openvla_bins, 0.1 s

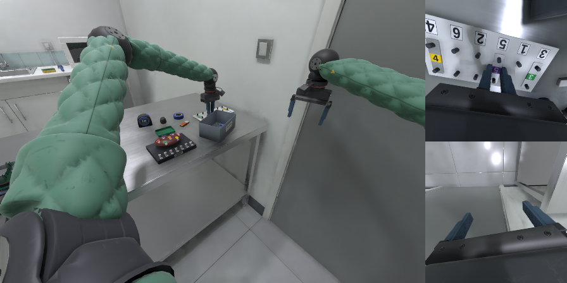R 385 -99 678, 0 83 55, -77 -35 53, 110. L -13 -184 1007, 0 83 55, -78 35 -52, 19. Camera 430, 0 -83 -56

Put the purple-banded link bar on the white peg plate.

128 128 128 128 128 128 255 128 128 128 128 128 128 78
